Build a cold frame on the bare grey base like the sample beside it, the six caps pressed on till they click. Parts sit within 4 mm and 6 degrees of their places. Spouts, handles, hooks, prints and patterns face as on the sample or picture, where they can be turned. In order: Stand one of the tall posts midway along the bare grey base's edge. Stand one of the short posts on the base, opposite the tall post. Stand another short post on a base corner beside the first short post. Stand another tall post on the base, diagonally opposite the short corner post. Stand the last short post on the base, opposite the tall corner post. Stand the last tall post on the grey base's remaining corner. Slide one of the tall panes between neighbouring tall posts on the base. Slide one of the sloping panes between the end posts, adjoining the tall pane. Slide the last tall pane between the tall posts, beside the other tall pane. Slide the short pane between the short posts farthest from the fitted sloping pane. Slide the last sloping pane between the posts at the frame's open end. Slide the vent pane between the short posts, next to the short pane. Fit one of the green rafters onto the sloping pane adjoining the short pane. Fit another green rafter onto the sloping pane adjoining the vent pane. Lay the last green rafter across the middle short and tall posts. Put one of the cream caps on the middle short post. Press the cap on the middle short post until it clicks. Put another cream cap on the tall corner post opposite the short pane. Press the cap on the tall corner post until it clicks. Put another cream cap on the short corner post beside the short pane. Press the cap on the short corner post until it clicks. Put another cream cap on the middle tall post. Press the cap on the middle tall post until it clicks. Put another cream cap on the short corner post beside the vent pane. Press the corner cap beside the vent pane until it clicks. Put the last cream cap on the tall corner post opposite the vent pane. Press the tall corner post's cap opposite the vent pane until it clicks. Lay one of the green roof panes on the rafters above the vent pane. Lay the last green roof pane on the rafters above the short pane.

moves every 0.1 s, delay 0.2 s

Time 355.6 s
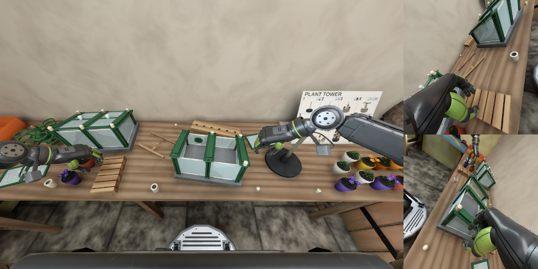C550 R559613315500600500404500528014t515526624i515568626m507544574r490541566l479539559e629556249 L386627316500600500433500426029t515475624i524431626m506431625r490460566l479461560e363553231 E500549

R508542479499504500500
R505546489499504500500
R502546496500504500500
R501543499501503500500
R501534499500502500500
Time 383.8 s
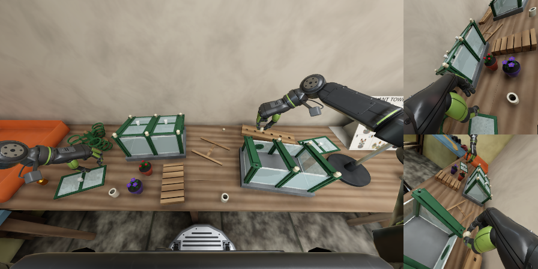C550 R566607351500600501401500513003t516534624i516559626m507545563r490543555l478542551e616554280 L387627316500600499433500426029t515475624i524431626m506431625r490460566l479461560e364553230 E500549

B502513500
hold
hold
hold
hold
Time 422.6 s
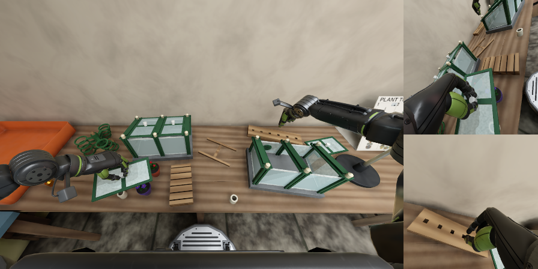C550 R606628377500600500542501591000t515538624i517555626m506544575r490540566l479539559e612553284 L423619303500600500432500426009t516466624i524443626m506441625r490457556l478458551e363550227 E500549

Rt500498501i499503501
Rt499488503i499515503m499500511
Rt499471503i502532503m498514535
Rt500458500i506540500m499537547
Rt501461497i507532497m500558538
Ri506521496m502544517
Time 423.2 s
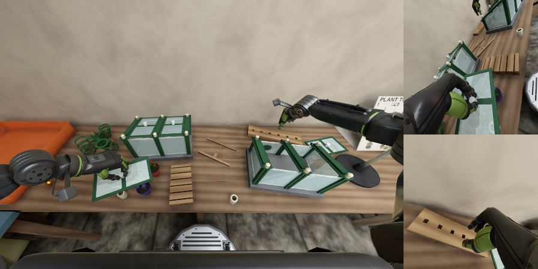C550 R606628377500600500542501591043t514512627i518585629m505555609r490540566l479539559e612553284 L423619303500600500432500426009t516466624i524443626m506441625r490457556l478458551e363550227 E500549

Rm502527502
Rm501512499
hold
B500498500
B498491500
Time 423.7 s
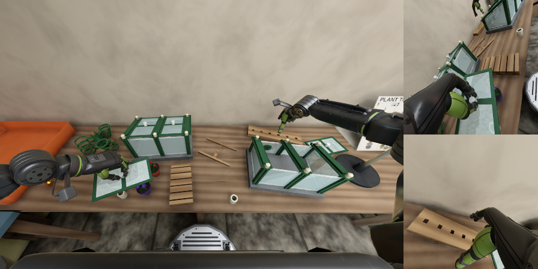C550 R606628377500600500542501591096t515488623i524604625m506606626r490540566l479539559e612553284 L423619303500600500432500426009t516466624i524443626m506441625r490457556l478458551e363550227 E500549

B497480500
Lt501484494 B495469499
B494460499
B492453499
B491448499
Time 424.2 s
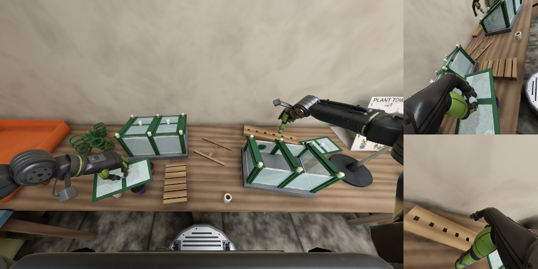C550 R607628377500600499542500591096t515488623i524604625m506606626r490540566l479539559e613553283 L424620302501600500432500426009t515466624i523444626m506441625r490457556l478458551e364550227 E500549

B491443499
B491441499
B490440499
B490441499
B491444499
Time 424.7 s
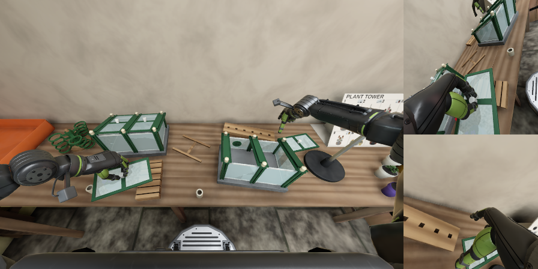C550 R606628377500600499542501591096t515488623i524604625m506606626r490540566l479539559e612553284 L423619303501600500432500426009t515466624i523444626m506441625r490457556l478458551e363550227 E500549

B492449499
B493455500
B494463500
B495472500
B497482499
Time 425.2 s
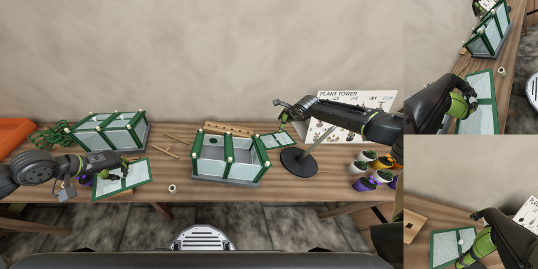C550 R605628378499600500541501591096t515488623i524604625m506606626r490540566l479539559e610553284 L422619303500600500432500426009t515466624i523444626m506441625r490457556l478458551e362550227 E500549

B499492500
hold
hold
hold
hold
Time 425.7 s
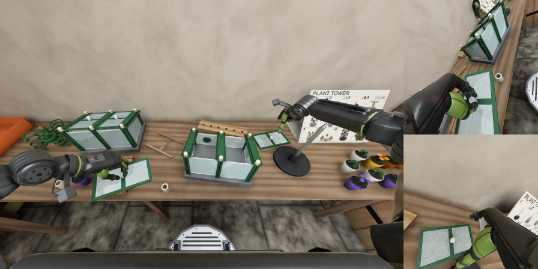C550 R606628378500600499541501591096t515488623i524604625m506606626r490540566l479539559e611553284 L422620303501600500432500426009t515466624i523444626m506441625r490457556l478458551e363550227 E500549

hold
hold
hold
hold
hold
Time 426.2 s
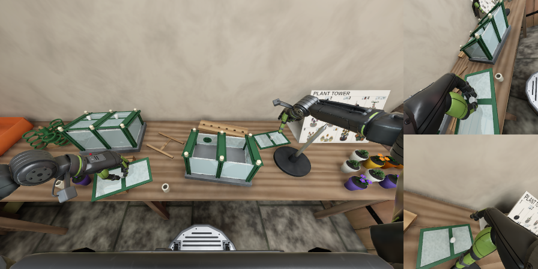C550 R606628377500600500542501591096t515488623i524604625m506606626r490540566l479539559e611553284 L423619303500600500432500426009t515466624i523444626m506441625r490457556l478458551e363550227 E500549

hold
hold
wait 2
Lt501484495
R500498498
hold
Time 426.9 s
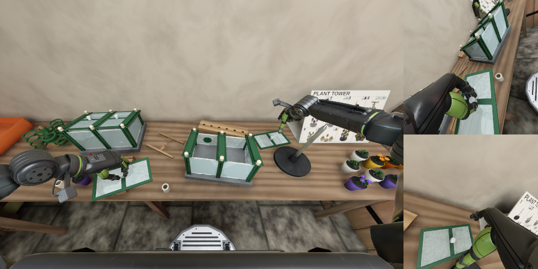C550 R606628377500600500542501591096t515488623i524604625m506606626r490540566l479539559e611553284 L423619303500600500432500426009t515466624i523444626m506441625r490457556l478458551e363550227 E500549

hold
hold
Rt500511502i500488501m500488500 L503495504500498500500
L506491510499496500500
Rt500514501i500489500m500489500 L512486519498493500500
Rt500510500i500492499m500489500 L518481527497489500500
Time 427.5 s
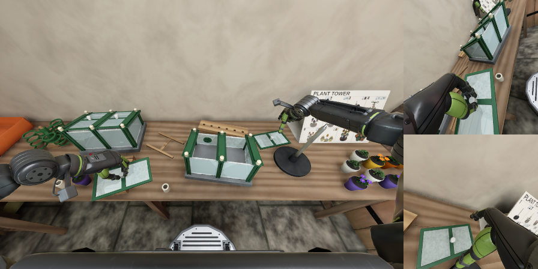C550 R606628377500600500542501591090t515493624i524597626m506600626r490540566l479539559e612553284 L424618304501600500434500425009t515466624i523444626m506441625r490457556l478458551e363551230 E500549

Rt500509499i500491499m500488499 L526478531497487499500
Rt500509500i500489500m500488500 L532478532497485499500
R500499499t500510500i500488500m500488500 L537479530497484500500
Rt500511500i500488500m500488500 L540481526496484501500
Rt500509500i500489500m500488500 L544483521496484500500e526500564
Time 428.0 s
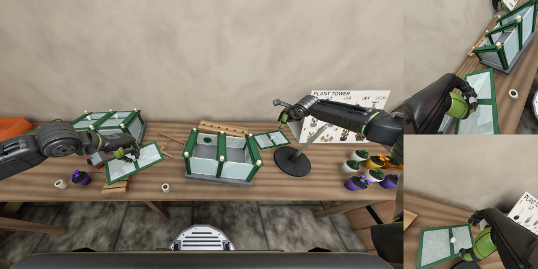C550 R606628377500600499542501591057t515509625i524581625m506582625r490540566l479539559e612553284 L437609319502600494453495412009t515466624i523444626m506441625r490457556l478458551e366555256 E500549

Rt500509500i500495500m500495500 L547486518496485500500
Rt500501500i500499500m500499500 L548488515496485501500
Rt500508498i500494499m500495499r500500499l500500499 L548489513497485501500
Rt500504500i500499500m500498500r500501500l500500501 L549490513497486501500
Rt500510498i499495499m500495499r500500499l500500499 L549490513496486501500e552492545
